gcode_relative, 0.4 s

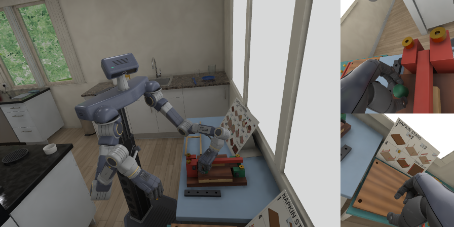R 415 -360 241, 0 0 -100, 99 17 0, 18, tips 15 24 125, 16 69 125, 7 44 74, -10 40 66, -22 39 59. L 508 5 95, 0 0 -100, 54 84 0, 24, tips 17 -27 124, 24 -65 126, 6 -66 125, -9 -40 61, -21 -39 55. Base. Camera 820 -789 887, -48 76 -43, 87 47 -13

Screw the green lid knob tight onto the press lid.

T1 G91 G1 X-0.8 Y0.8 Z0.5 A0.0 B0.0 C0.0 S17.7
T2 G91 G1 X-2.8 Y0.8 Z-0.3 A0.5 B0.0 C47.1 S29.7
T2 M100 (thumb) 0.5 1.7 0.3
T2 M100 (index) 0.3 -4.1 0.2
T2 M100 (middle) 0.0 -2.3 0.1
T2 M100 (ring) 0.1 0.1 1.0
T2 M100 (little) -0.1 -0.1 1.0
